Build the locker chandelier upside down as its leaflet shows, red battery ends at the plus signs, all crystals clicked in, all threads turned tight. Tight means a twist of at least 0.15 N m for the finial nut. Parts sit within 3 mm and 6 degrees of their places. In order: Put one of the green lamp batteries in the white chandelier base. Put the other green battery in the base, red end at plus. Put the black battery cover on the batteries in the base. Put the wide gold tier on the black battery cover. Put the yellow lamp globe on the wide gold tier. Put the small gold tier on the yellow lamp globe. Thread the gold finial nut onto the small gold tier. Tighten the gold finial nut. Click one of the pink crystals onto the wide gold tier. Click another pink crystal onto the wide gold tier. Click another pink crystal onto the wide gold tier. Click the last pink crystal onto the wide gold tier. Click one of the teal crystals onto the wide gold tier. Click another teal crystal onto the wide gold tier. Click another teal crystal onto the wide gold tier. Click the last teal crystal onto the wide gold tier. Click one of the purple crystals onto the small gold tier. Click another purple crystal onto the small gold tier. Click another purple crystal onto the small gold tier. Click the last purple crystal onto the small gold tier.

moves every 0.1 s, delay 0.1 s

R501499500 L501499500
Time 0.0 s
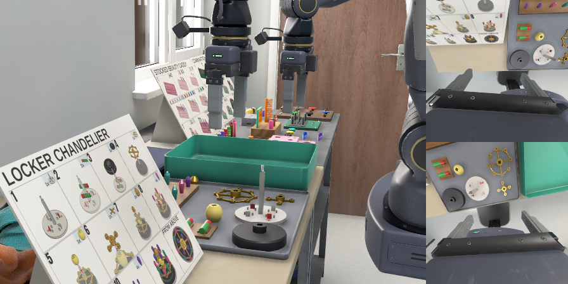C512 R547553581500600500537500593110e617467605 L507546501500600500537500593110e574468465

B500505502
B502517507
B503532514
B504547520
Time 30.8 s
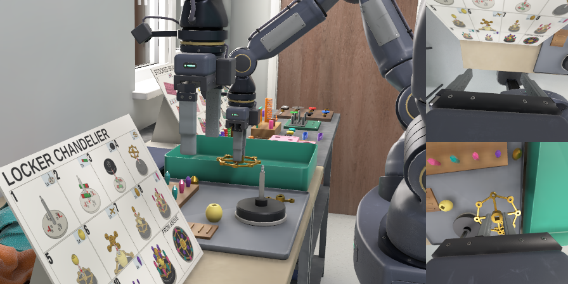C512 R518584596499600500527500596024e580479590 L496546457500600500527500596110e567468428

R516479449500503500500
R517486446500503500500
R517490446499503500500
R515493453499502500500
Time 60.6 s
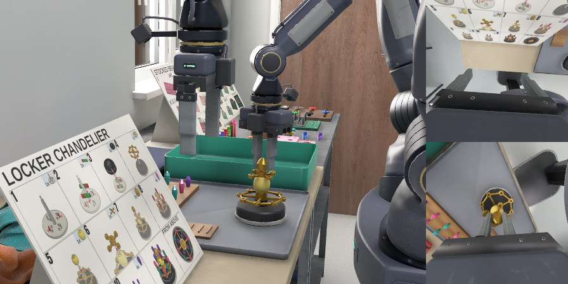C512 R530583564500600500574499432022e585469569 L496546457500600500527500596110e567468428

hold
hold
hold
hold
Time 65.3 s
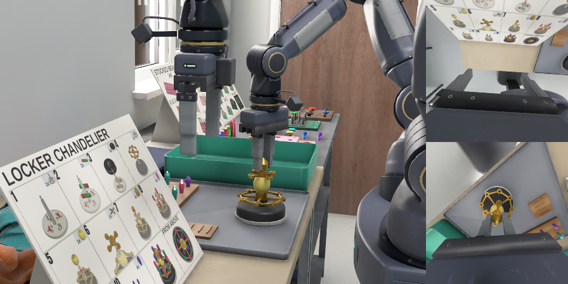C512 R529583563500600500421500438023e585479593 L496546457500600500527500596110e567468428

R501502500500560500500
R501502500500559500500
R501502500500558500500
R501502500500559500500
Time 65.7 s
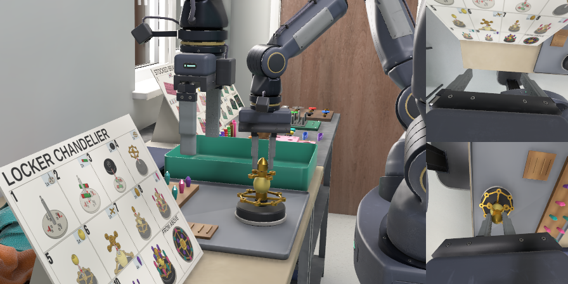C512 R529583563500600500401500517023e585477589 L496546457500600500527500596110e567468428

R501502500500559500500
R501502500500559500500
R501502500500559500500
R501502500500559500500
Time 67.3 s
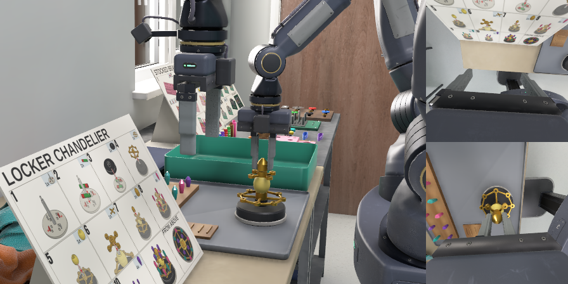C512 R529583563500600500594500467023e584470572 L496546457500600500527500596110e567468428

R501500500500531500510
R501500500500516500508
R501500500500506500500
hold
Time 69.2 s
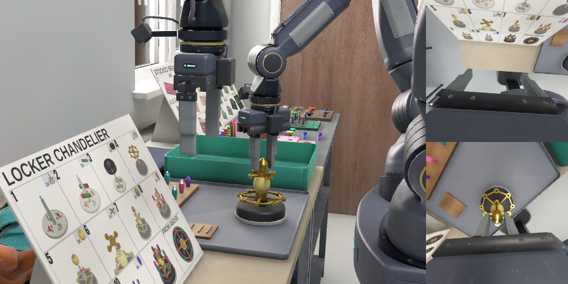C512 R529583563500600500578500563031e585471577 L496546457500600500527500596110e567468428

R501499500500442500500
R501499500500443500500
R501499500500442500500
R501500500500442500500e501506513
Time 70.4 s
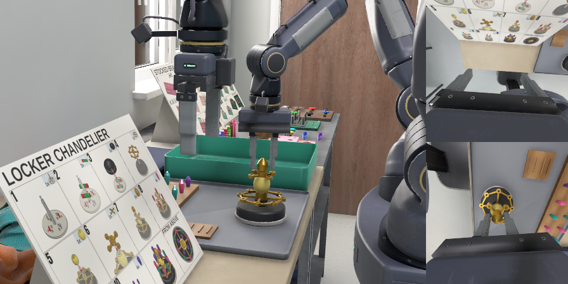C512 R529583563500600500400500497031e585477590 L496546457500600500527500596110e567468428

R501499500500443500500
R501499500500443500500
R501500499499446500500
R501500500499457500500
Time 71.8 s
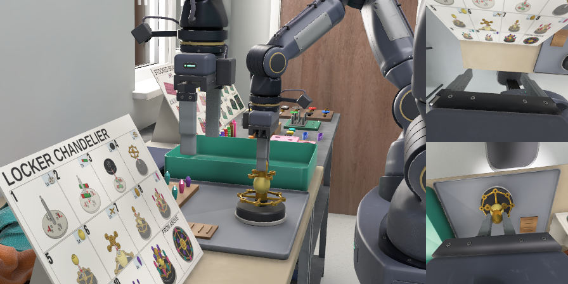C512 R529583563500600500473500404023e585482597 L496546457500600500527500596110e567468428

R501502500500536500500
R501502500500548500500
R501502500500555500500
R501502500500558500500
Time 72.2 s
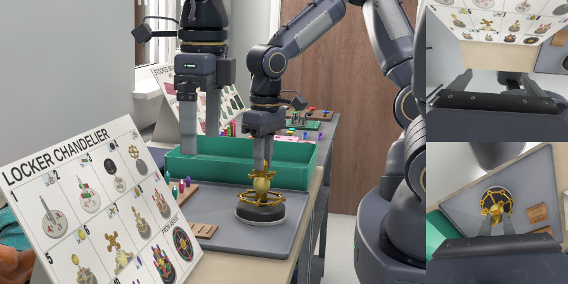C512 R529583563500600500434500425023e585480595 L496546457500600500527500596110e567468428

R501502500500558500500
R501502500500559500500
R501502500500559500500
R501502500500560500500
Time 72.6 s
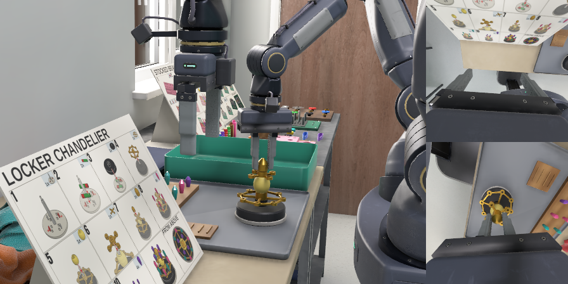C512 R529583563500600500400500495023e585477590 L496546457500600500527500596110e567468428

R501502500500559500500
R501502500500559500500
R501502500500559500500
R501503500500559500500
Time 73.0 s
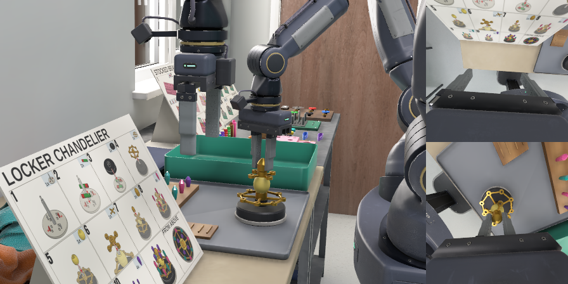C512 R529583563500600500430500571023e585475585 L496546457500600500527500596110e567468428

R501503500500559500500
R501503500500558500500
R501503500500559500500
R501503500500559500500
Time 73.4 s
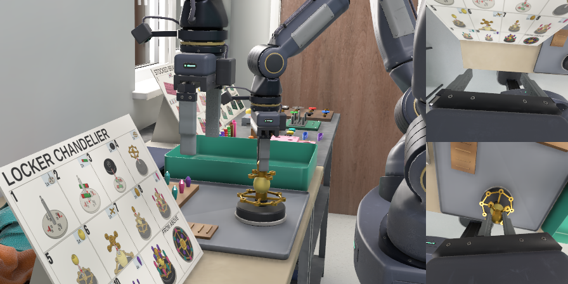C512 R529583563500600500505500600023e585473581 L496546457500600500527500596110e567468428

R501503500500559500500e497498493
R501503500500559500500
R501503500500558500500
R501503500500560500500
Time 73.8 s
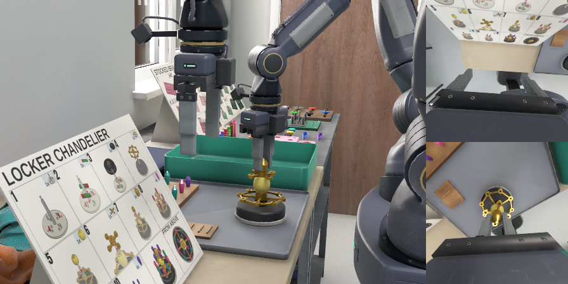C512 R529583563500600500576500565023e585471578 L496546457500600500527500596110e567468428

R501503500500559500500
R501502500500559500500
R501502500500558500500
R501501500500554500500
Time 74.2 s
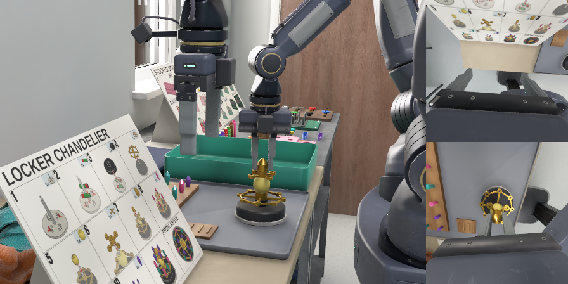C512 R529583563500600500599500487023e584470573 L496546457500600500527500596110e567468428

R501500500500543500500
R501500500500530500510
R501500500500516500508
hold
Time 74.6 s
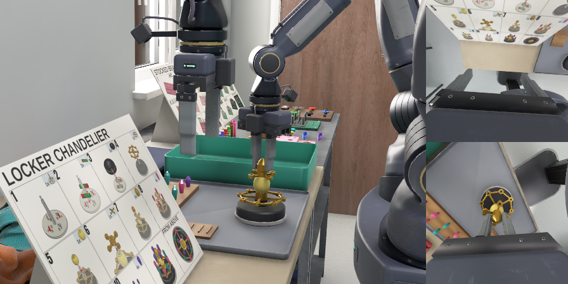C512 R529583563500600500573500432023e584469568 L496546457500600500527500596110e567468428

hold
hold
hold
hold
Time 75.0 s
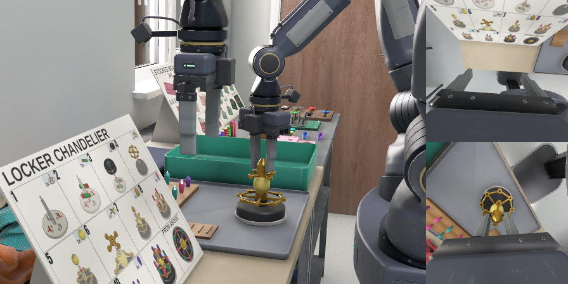C512 R529584563500600500570500429031e584469568 L496546457500600500527500596110e567468428

hold
R501500500500491501500
R501500500500480501500
R501499500500465500500
R501499500500453500500
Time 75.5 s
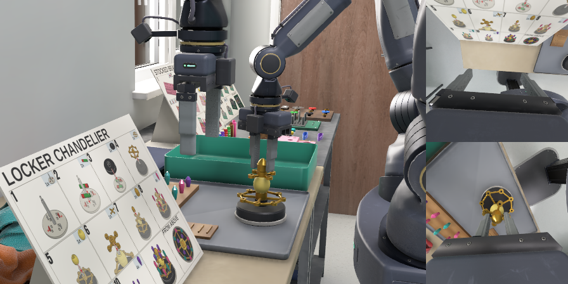C512 R529584563500600500579500438031e584469569 L496546457500600500527500596110e567468428

R501499500500445500500
R501500500500442500500
R501500500500441500500
R501499500500443500500
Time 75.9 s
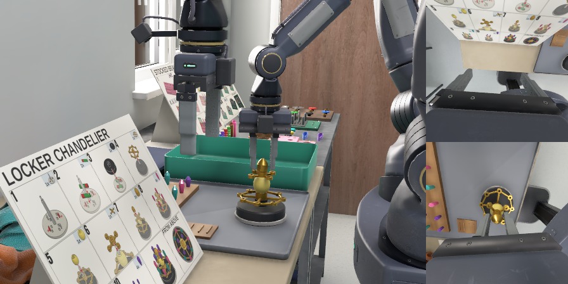C512 R529583563500600500600500507031e584470573 L496546457500600500527500596110e567468428

R501499500500442500500
R501499500500443500500
R501500500500441500500
R501500500500442500500
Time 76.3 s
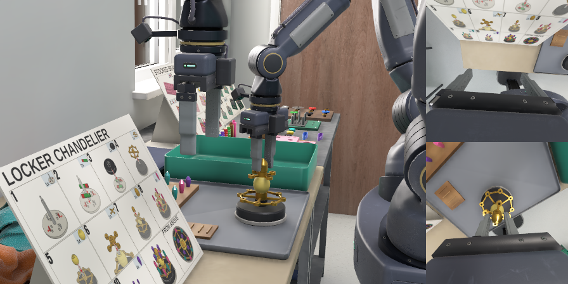C512 R529583563500600500563500578031e585471578 L496546457500600500527500596110e567468428

R501500500500441500500
R501499500500442500500
R501499500500443500500
R501500500500443500500e500506513
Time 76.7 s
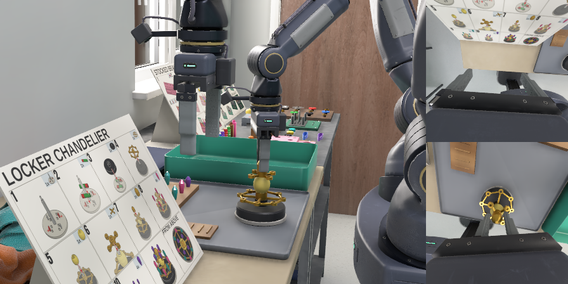C512 R529583563500600500485500599031e585473582 L496546457500600500527500596110e567468428

R501500500500442500500
R501500500500442500500
R501499499500443500500
R501499500500442500500
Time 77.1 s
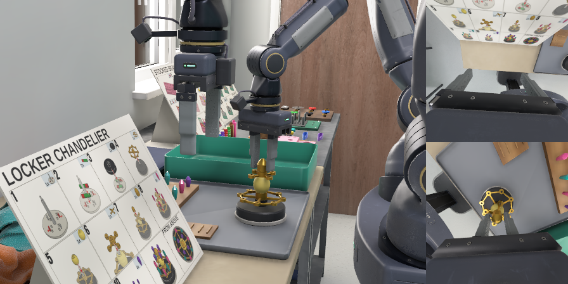C512 R529583563500600500417500556031e585475587 L496546457500600500527500596110e567468428

R501499500500442500500
R501500500500441500500
R500500500500442501500
R500500500500443501500
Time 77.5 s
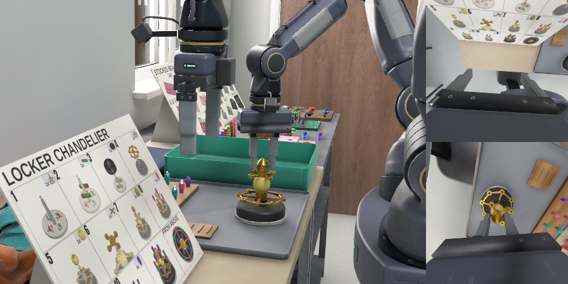C512 R529583563500600500403500477031e585478591 L496546457500600500527500596110e567468428

R501499500500444500500
R502499499500446500500
R501500500500459500500
R501500500500471500469
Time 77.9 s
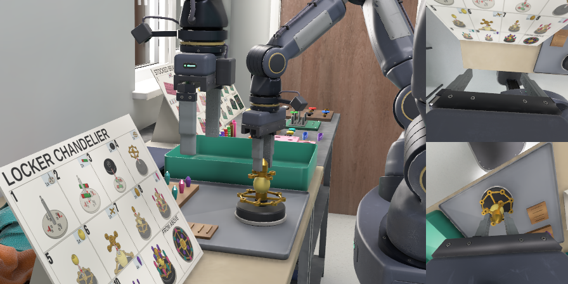C512 R529583563500600500448500415031e585480595 L496546457500600500527500596110e567468428

R501500500500485500500
R501499499500494500500
hold
hold
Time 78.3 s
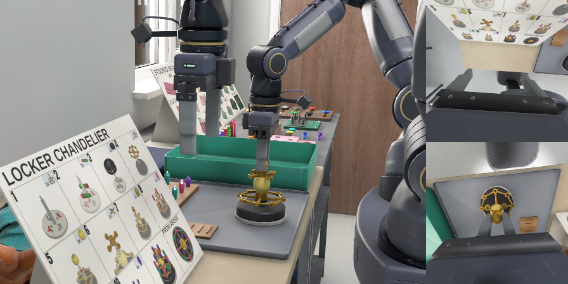C512 R529583563500600500473500404023e585481596 L496546457500600500527500596110e567468428

hold
hold
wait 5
R502500500500509500500
R502502500500521500500
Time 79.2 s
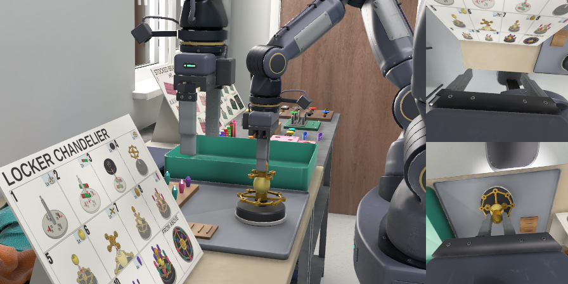C512 R529583563500600500472500404023e585481596 L496546457500600500527500596110e567468428

R502502500500535500500e498498496
R502502500500546500500
R502502500500555500500
R502502500500557500500
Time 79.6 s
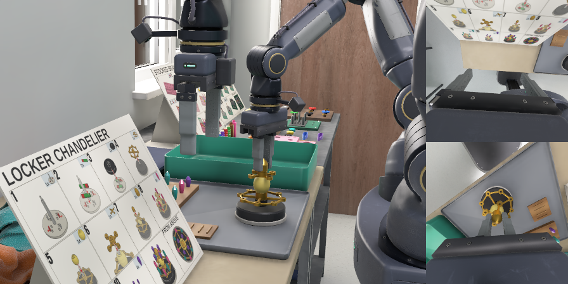C512 R529584563500600500427500431023e585480594 L496546457500600500527500596110e567468428

R502502500500559500500
R501502500500559500500
R501502500500559500500
R501502499500558500500
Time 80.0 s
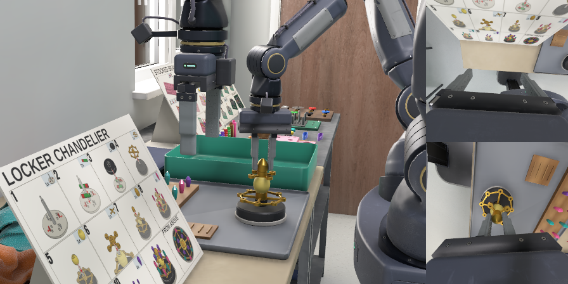C512 R529584563500600500400500507023e585477590 L496546457500600500527500596110e567468428

R501502500500559500500
R501502500500560500500
R501502500500558500500
R501502500500558500500
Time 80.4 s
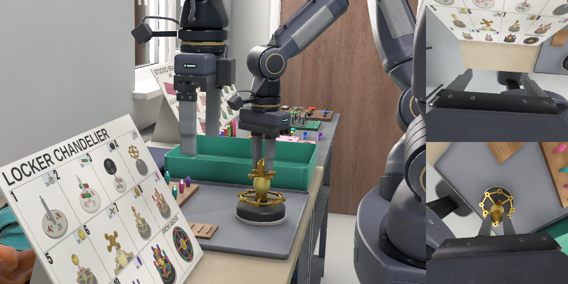C512 R529584563500600500438500579023e585475585 L496546457500600500527500596110e567468428

R501502500500558500500
R501502500500559500500
R501502500500559500500
R501502500500559500500
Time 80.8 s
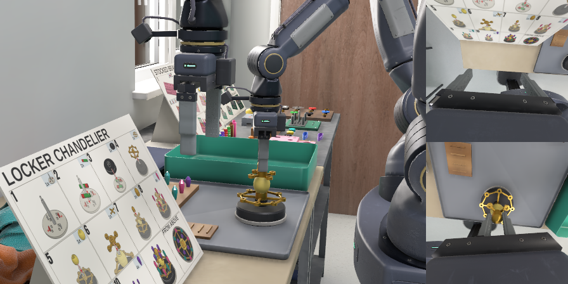C512 R529584563500600500515500599023e585473581 L496546457500600500527500596110e567468428

R501502500500558500500e497498492
R501502500500558500500
R501502500500559500500
R501502500500558500500
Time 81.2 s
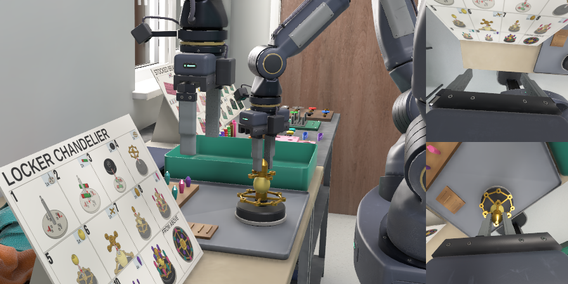C512 R529584563500600500583500555023e584471577 L496546457500600500527500596110e567468428

R501502500500558500500
R501502500500558500500
R501501500500557500500
R502501500500554500500
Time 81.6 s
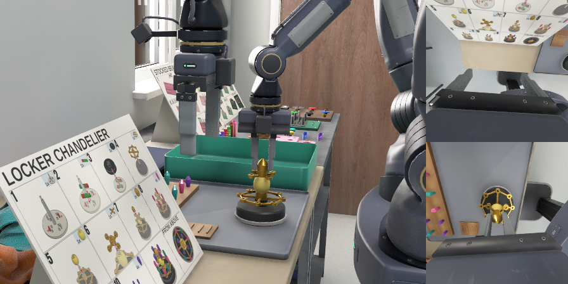C512 R529584563500600500597500477023e584470572 L496546457500600500527500596110e567468428

R502500500500542500500
R502500500500530500510
R501500500500516500508
R501500500500506500500
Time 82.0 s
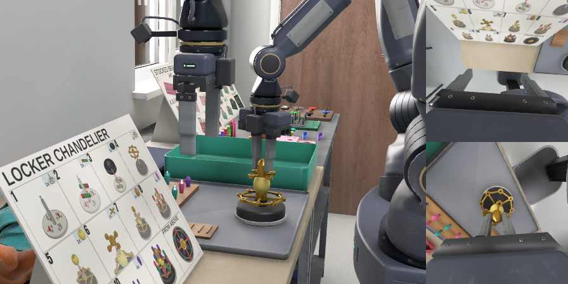C512 R529584563500600500571500430023e584469568 L496546457500600500527500596110e567468428

hold
hold
R501499500
hold
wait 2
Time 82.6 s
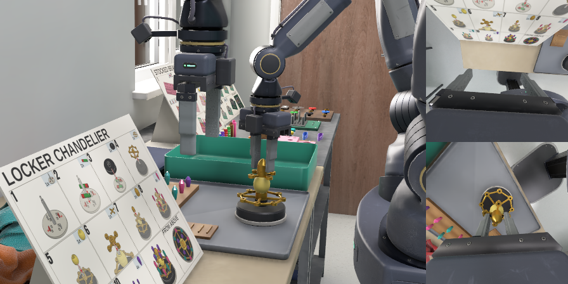C512 R529584563500600500570500428031e584469567 L496546457500600500527500596110e567468428

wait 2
R501500500500491500500
R501500500500481500500
R501499500500466500500
R501499500500454500500
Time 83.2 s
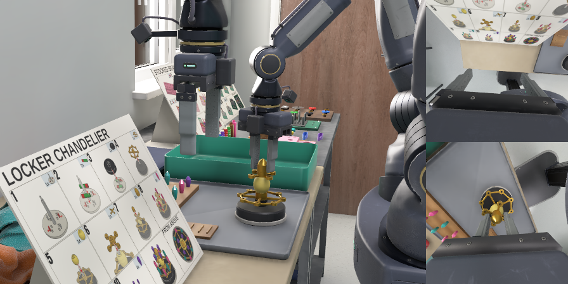C512 R529584563500600500581500442031e584469568 L496546457500600500527500596110e567468428

R501499500500447500500
R501499500500444500500
R501499500500443500500
R501500500500443500500
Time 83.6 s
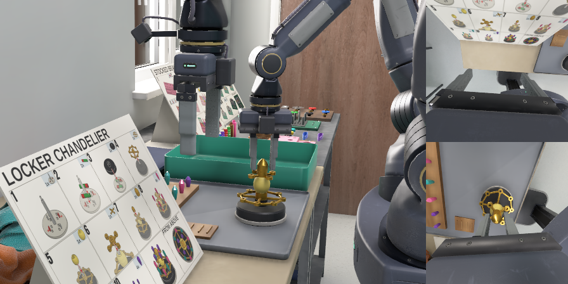C512 R529584563500600500599500515031e584470573 L496546457500600500527500596110e567468428

R501500500500444500500
R501499500500443500500
R501499500500444500500e501505514
R501499500500443500500
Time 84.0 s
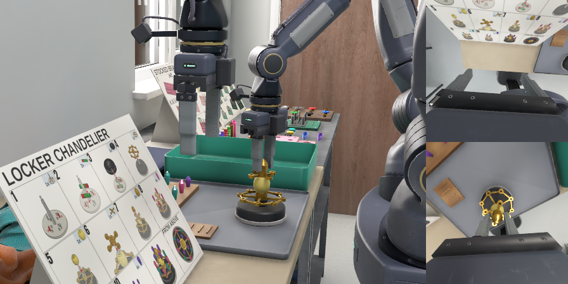C512 R529584563500600500558500581031e585471577 L496546457500600500527500596110e567468428

R501500500500443500500
R501500500500444500500
R501500500500443500500
R501499500500443500500
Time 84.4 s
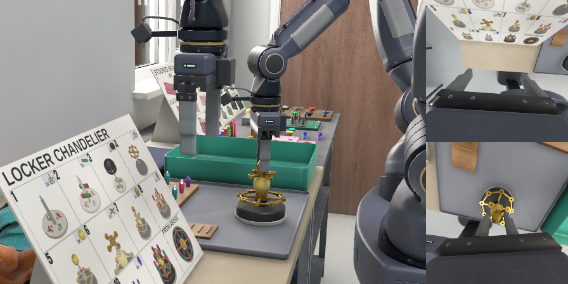C512 R529584563500600500481500598031e585473582 L496546457500600500527500596110e567468428

R501499500500443500500
R501500500500443500500
R501500500500444500500
R501500500500444500500
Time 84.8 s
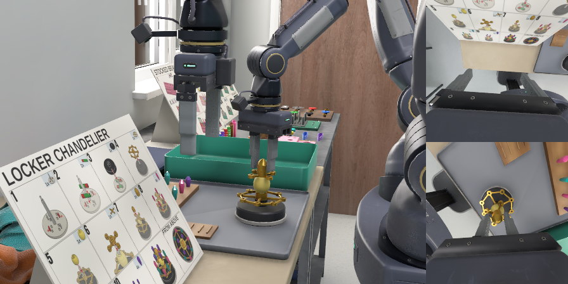C512 R529584563500600500416500555031e585475586 L496546457500600500527500596110e567468428

R501499500500443500500
R501499500500444500500
R501499500500444500500
R501500500500447501500
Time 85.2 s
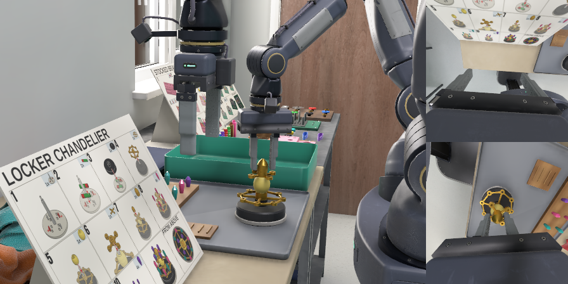C512 R529583563500600500403500478031e585477590 L496546457500600500527500596110e567468428

R501500500500458501500
R501500499500471500469
R501499499500486500500
hold
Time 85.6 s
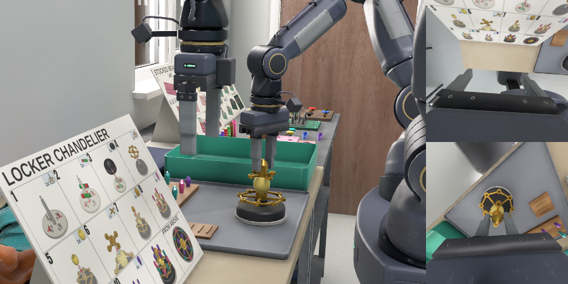C512 R529584563500600500428500431031e585479593 L496546457500600500527500596110e567468428

hold
hold
R501500500
hold
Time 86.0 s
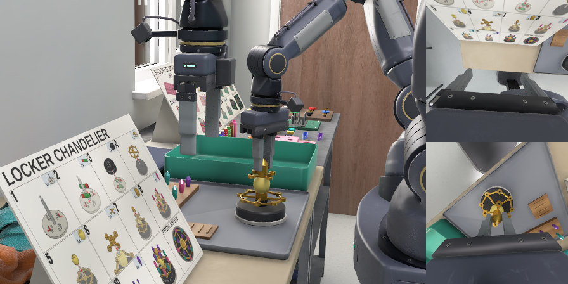C512 R529583563500600500428500430023e585479593 L496546457500600500527500596110e567468428

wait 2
R501501500500509500500
R501502500500521500500
R501503500500537500500
R501503500500550500500
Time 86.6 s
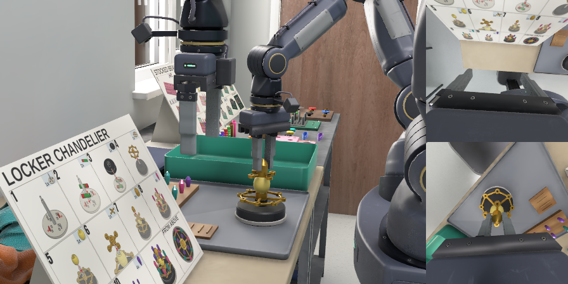C512 R529583563500600500417500445022e585478593 L496546457500600500527500596110e567468428

R501503500500558500500
R501503500500559500500
R501503500500561500500e497497492
R501503500500560500500
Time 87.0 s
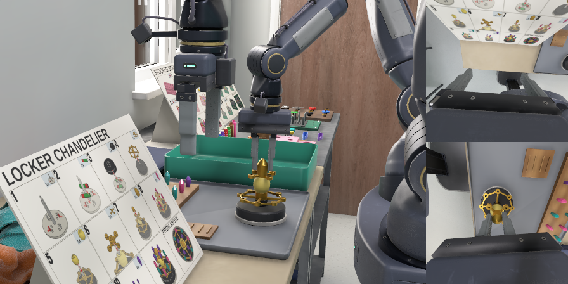C512 R529584563500600500402500522022e585476588 L496546457500600500527500596110e567468428

R501503500500561500500
R501503500500561500500
R502503500500561500500
R502503500500561500500
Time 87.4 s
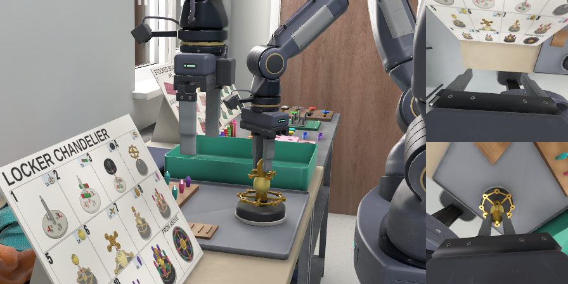C512 R529584563500600500452500588022e585474584 L496546457500600500527500596110e567468428

R502503500500562500500
R502503500500561500500
R502503500500560500500
R502503500500561500500
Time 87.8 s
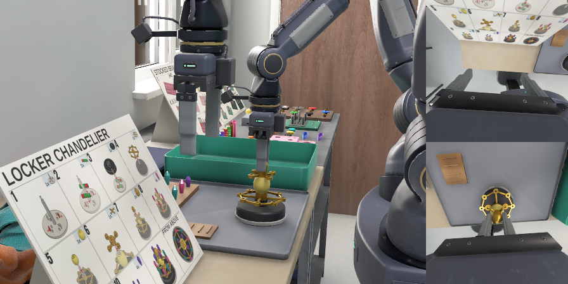C512 R529584563500600500535500594022e585472580 L496546457500600500527500596110e567468428

R502503500500561500500
R502503500500561500500
R502503500500561500500
R502503500500560500500
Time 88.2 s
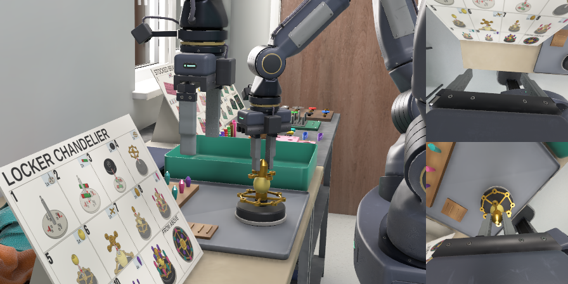C512 R529584563500600500593500536022e584471575 L496546457500600500527500596110e567468428

R502503500500561500500
R502503500500557500500e497498490
R502503500500545500500
R502503500500531500500
